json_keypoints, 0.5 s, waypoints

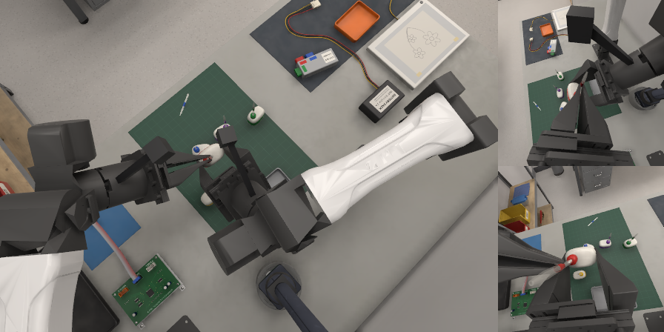R 272 -68 1032, 76 -3 -65, -6 -100 -3, 46. L 257 -50 1096, -20 -76 -62, -88 42 -23, 4. Camera 125 -22 1556, 16 -15 -97, -68 -73 0
{"right": {"points": [180.1, -65.2, 1109.6, 273.5, -35.2, 1033.0, 269.7, -101.4, 1031.2]}, "left": {"points": [280.5, 41.9, 1169.7, 246.5, -44.6, 1092.8, 267.2, -54.4, 1098.3]}}

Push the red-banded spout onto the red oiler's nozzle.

{"right": {"points": [180.4, -65.2, 1109.9, 274.0, -36.6, 1033.4, 270.4, -100.2, 1031.9]}, "left": {"points": [278.9, 43.1, 1164.0, 249.3, -45.0, 1087.3, 266.6, -53.3, 1092.9]}}
